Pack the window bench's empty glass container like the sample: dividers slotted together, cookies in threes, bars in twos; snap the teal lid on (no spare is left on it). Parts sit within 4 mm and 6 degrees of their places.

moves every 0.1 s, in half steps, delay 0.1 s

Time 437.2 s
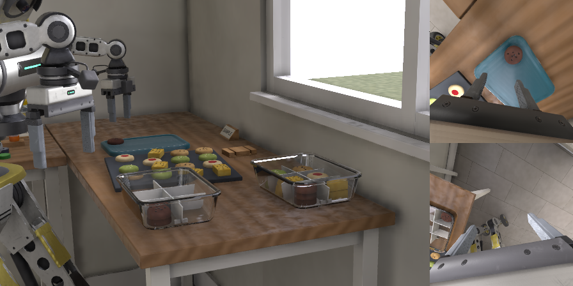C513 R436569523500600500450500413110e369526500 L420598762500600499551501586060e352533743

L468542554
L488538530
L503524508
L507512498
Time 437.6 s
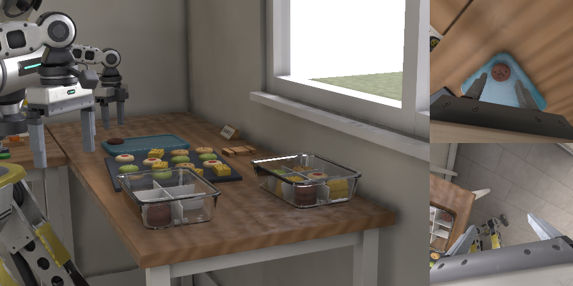C513 R436569523500600500450500413110e369526500 L417606769500600499551501586060e351535743

hold
hold
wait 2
L498516499
L499530497
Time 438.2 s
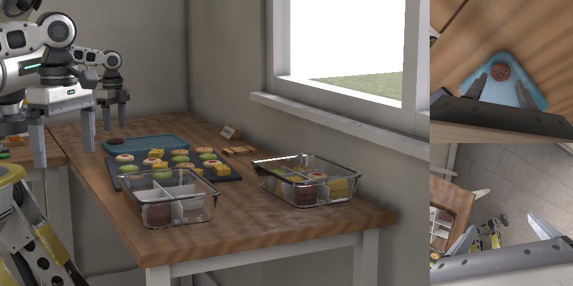C513 R436569523500600500450500413110e369526500 L417606769500600500551500586060e352535743

L501536498
L501534498501500498500
L501530498e501518503
L501526498
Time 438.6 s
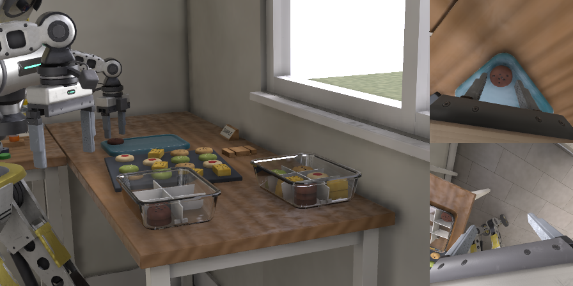C513 R436569523500600500450500413110e369526500 L417614769500600500551500586060e353538744

L500518500
hold
hold
L500498500500500500497
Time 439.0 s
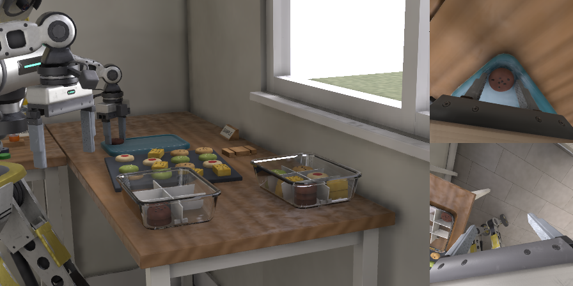C513 R436569523500600500450500413110e369525500 L417617768501600500551500586060e353539744

L500500500500500500496
L500500500
L500500500500500500497
hold
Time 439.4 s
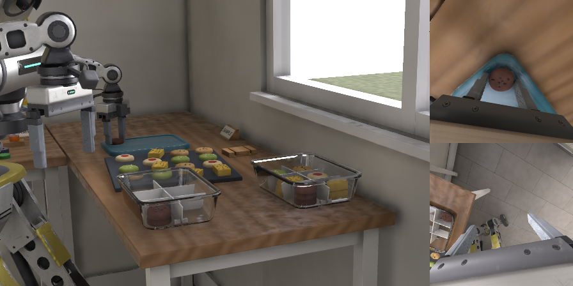C513 R436569523500600500450500413110e369525500 L417617768501600500551500586053e353539744

L500500500500500500497
hold
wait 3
L500470500
L501438498
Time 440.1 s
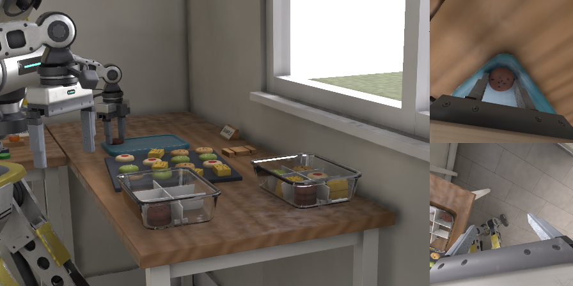C513 R436569524500600500450500413110e369525500 L417615769501600500551500586053e353538744

L508414490e490474492
L520410478e499480497
L539432451
L558464429
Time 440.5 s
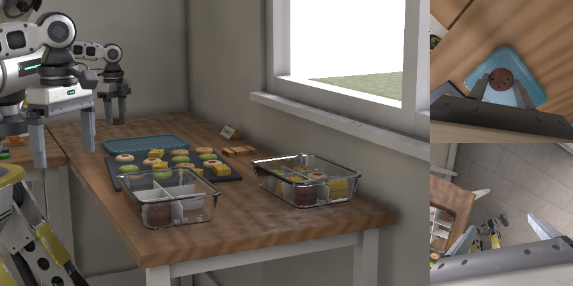C513 R436569523501600500450500413110e369526500 L422597763501600500551499586053e352533743

L567488417499500502500
L569498413
L569502413e568508534
L567500413e575512532
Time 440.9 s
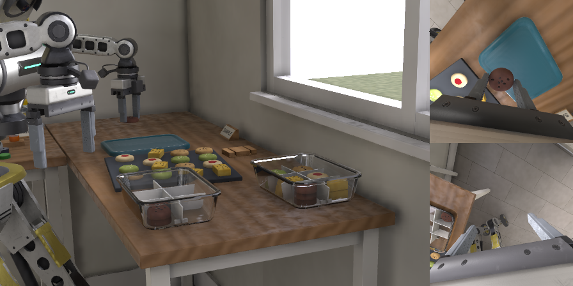C513 R436569523500600500450500413110e369526500 L436596745500600500551500586053e365532750

L563500411e583512529
L560500410
L557500406498498499500
L554500403
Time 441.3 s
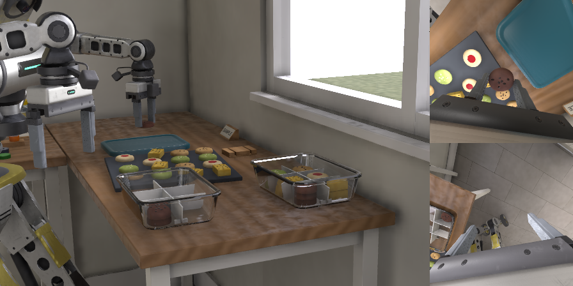C513 R436569523500600500450500413110e369526500 L449596725500600500551500586053e385535756

L548500401
L545500402
L541500398
L539500397500498500500
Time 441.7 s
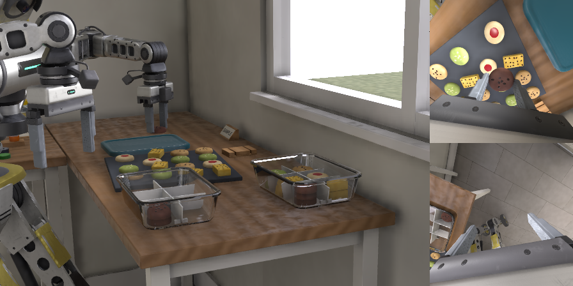C513 R436569523500600500450500413110e369526500 L459596703500600500551500586053e409538755

L535500396
L532500397e614514453
L529500395
L525500394
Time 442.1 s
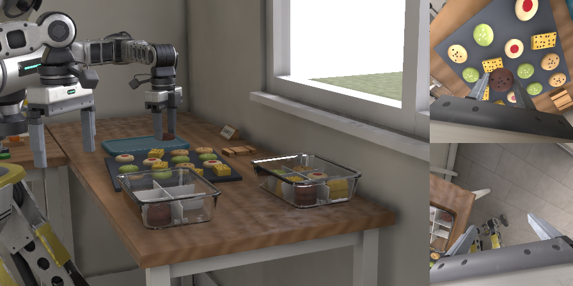C513 R436569523500600500450500413110e369526500 L466596680500600500550500587053e434542745

L521500392
L519500392
L518500391e579504409
L513500391
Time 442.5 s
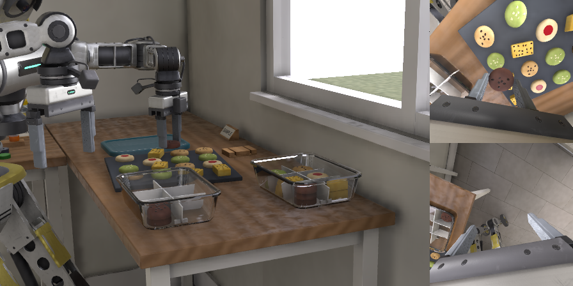C513 R436569523500600500450500413110e369526500 L471596657500600501550500587053e454544727

L509500392498498499500
L505500390
L499500390
L494498390
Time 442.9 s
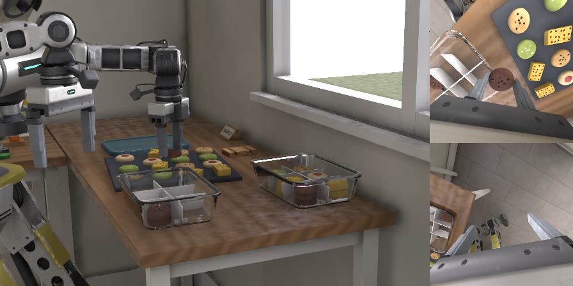C513 R437569523500600500450500413110e369526500 L472596633500600500549500587053e465546705

L492498391e524498397
L487500392e515494396
L484500393e507494395
L483500392
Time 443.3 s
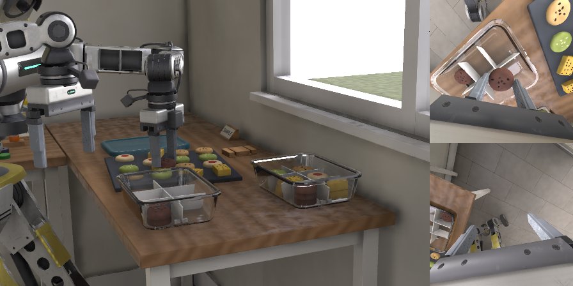C513 R436569523500600500450500413110e369526500 L469596609500600500549500587053e468545681

L483500392
L486502393
L494506407
L501512427
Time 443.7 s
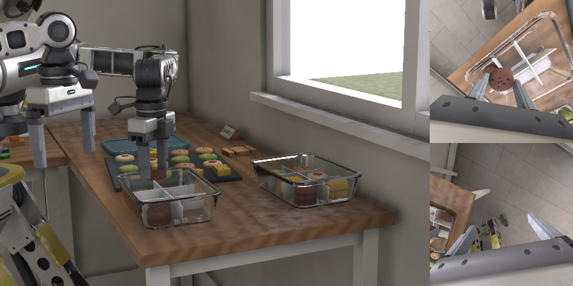C513 R436569523500600500450500413110e369526500 L466596587500600500549500587053e465545659

L507518460
L510520487
L507512498
hold
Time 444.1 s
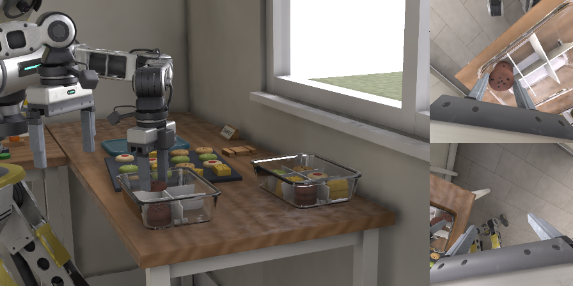C513 R437569523500600500450500413110e369526500 L468600582500600500549500587053e463547654

L500500500
hold
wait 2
L503518503500498500500
L506538507
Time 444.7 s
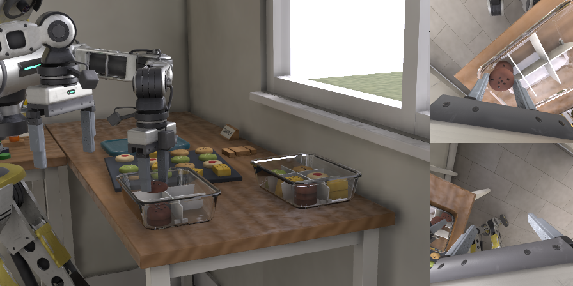C513 R436569523500600500450500413110e369526500 L468600582500600500549500587053e463547654

L508544507
L504540506e500510504
L502534505e500508500
L501524503
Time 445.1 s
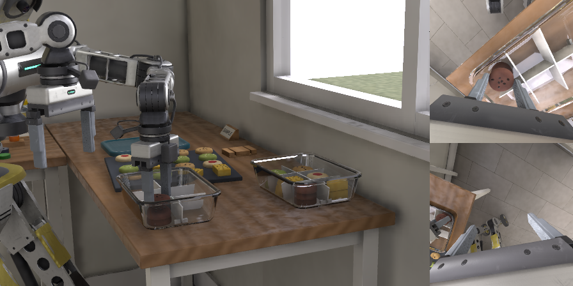C513 R436569523500600500450500413110e369526500 L469609583500600500548500588053e463551655

L501514503
hold
hold
hold
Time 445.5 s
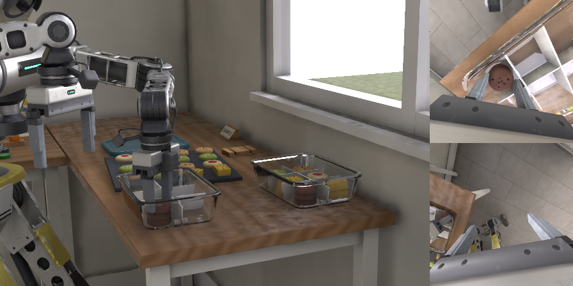C513 R436569523500600500450500413110e369526500 L469612583500600500548500588053e463552655

L498500499500500500504
hold
L499486497
L500460496
L500438504
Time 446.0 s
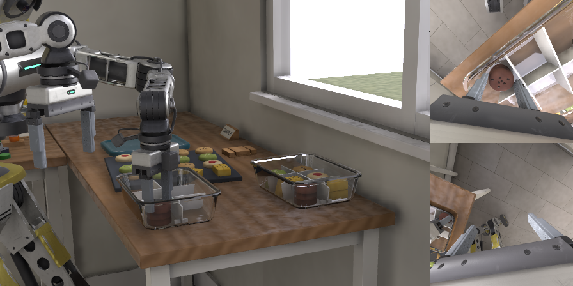C513 R436569523500600500450500413110e369526500 L469610583500600500548500588057e463550655

L503428519
L508438533500506500503
L511464548502518501500
L517486565502528501500
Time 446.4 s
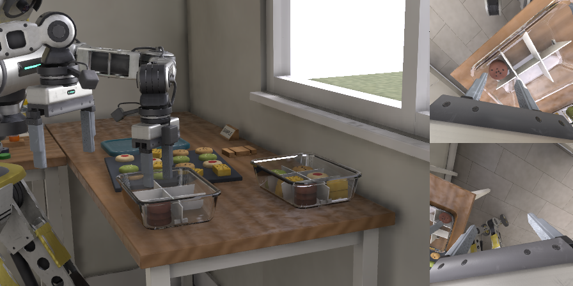C513 R436569523500600500450500413110e369526500 L470596588500600500551500586060e466545662

L523496584500534500500
L524500598500534500500e514494594
L525502600502534501500
L527500601502534501500
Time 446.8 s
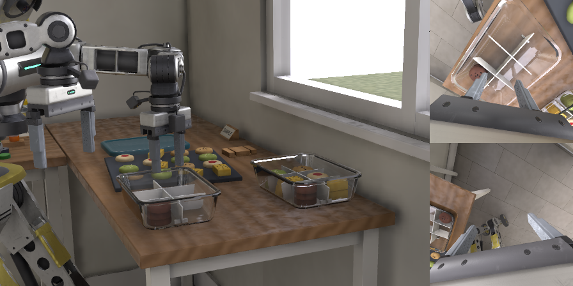C513 R436569523500600500450500413110e369526500 L475595607500600500571500571060e469544681

L527500601500534500500
L527500601500534500500
L525502600502534501500
L524502602502534501500
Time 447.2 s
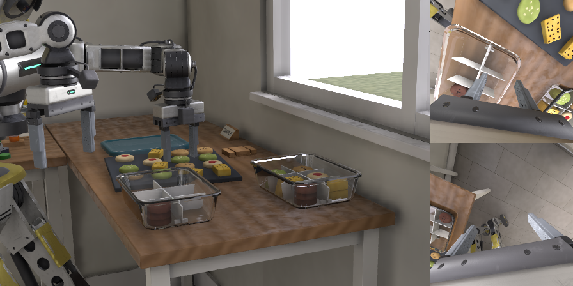C513 R436569523500600500450500413110e369526500 L480595629500600500587500550060e466544702

L524500602500534500500e468494586
L527500601500534500500e466490581
L527500601502536501500e462494575
L525500600502536501500e461496566
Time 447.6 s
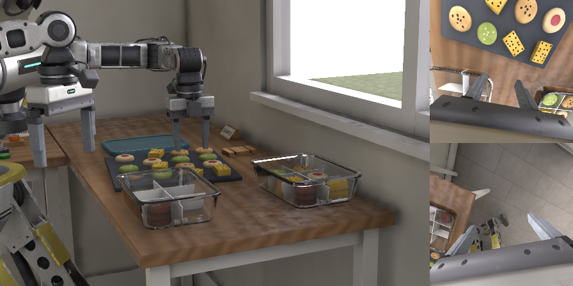C513 R436569523500600500450500413110e369527500 L486596651500600500596500526060e458544720

L527498601500534500500e454494566
L524502596500534500500e456498558
L523502584500536500500e463492544
L520510575502532501500
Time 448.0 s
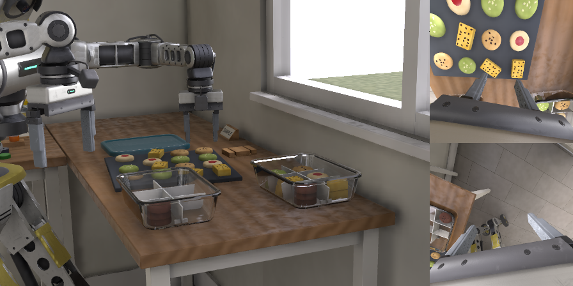C513 R436569524501600500450500413110e369526500 L491595672500600499600500501060e449542732

L518516569503522499500
L516526562501512498500
L515536555500506500500
L510538539
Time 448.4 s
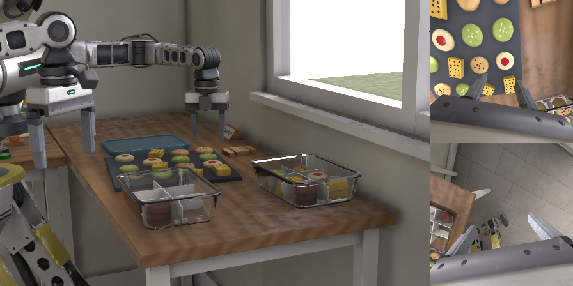C513 R436569523500600500450500413110e369526500 L495600686500600500599500486060e443543738

L506530513
L501518498
L500508496
hold
